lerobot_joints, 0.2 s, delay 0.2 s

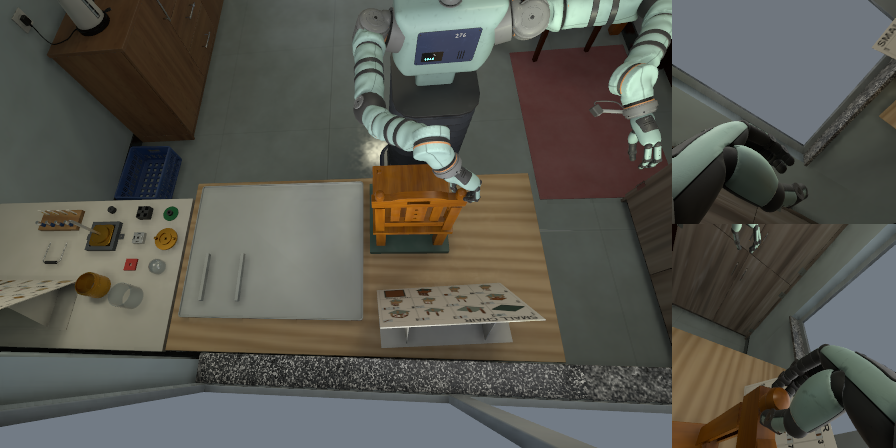R joints 90 23 -29 53 106 -104 15, 609 -12 1194, -3 4 -100, 51 86 2, 21, tips 12 20 105, 18 53 106, 3 53 105. L joints 51 101 -41 117 64 -65 80, 521 440 1163, 38 24 -90, -90 -16 -42, 23, tips 13 -22 105, 17 -57 105, 4 -57 105. Torso joints 294. Base. Camera 1012 -229 2007, -37 -12 -92, -2 99 -12
{"right_j1.pos": 89.5, "right_j2.pos": 22.8, "right_j3.pos": -28.6, "right_j4.pos": 53.0, "right_j5.pos": 105.8, "right_j6.pos": -103.8, "right_j7.pos": 14.6, "right_grip.pos": 26, "right_thumb_x.pos": 12.2, "right_thumb_y.pos": 20.0, "right_thumb_z.pos": 104.5, "right_index_x.pos": 17.8, "right_index_y.pos": 53.5, "right_index_z.pos": 106.3, "right_middle_x.pos": 2.6, "right_middle_y.pos": 53.0, "right_middle_z.pos": 105.0, "left_j1.pos": 51.0, "left_j2.pos": 101.0, "left_j3.pos": -40.8, "left_j4.pos": 116.9, "left_j5.pos": 63.8, "left_j6.pos": -65.4, "left_j7.pos": 79.6, "left_grip.pos": 28, "left_thumb_x.pos": 13.1, "left_thumb_y.pos": -21.7, "left_thumb_z.pos": 104.6, "left_index_x.pos": 17.3, "left_index_y.pos": -56.8, "left_index_z.pos": 105.4, "left_middle_x.pos": 3.9, "left_middle_y.pos": -57.3, "left_middle_z.pos": 105.1, "t1.pos": 294.3, "forward.pos": 0.0, "left.pos": 0.0, "turn_left.pos": 0.0}

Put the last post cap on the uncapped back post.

{"right_j1.pos": 89.5, "right_j2.pos": 22.8, "right_j3.pos": -28.6, "right_j4.pos": 53.1, "right_j5.pos": 105.9, "right_j6.pos": -103.9, "right_j7.pos": 14.6, "right_grip.pos": 37, "right_thumb_x.pos": 12.3, "right_thumb_y.pos": 14.6, "right_thumb_z.pos": 104.5, "right_index_x.pos": 17.4, "right_index_y.pos": 60.5, "right_index_z.pos": 105.7, "right_middle_x.pos": 3.0, "right_middle_y.pos": 59.6, "right_middle_z.pos": 105.1, "left_j1.pos": 51.0, "left_j2.pos": 101.0, "left_j3.pos": -40.8, "left_j4.pos": 117.0, "left_j5.pos": 63.8, "left_j6.pos": -65.4, "left_j7.pos": 79.6, "left_grip.pos": 28, "left_thumb_x.pos": 13.2, "left_thumb_y.pos": -21.5, "left_thumb_z.pos": 104.7, "left_index_x.pos": 17.3, "left_index_y.pos": -56.8, "left_index_z.pos": 105.3, "left_middle_x.pos": 3.9, "left_middle_y.pos": -57.4, "left_middle_z.pos": 105.1, "t1.pos": 294.2, "forward.pos": 0.0, "left.pos": 0.0, "turn_left.pos": 0.0}
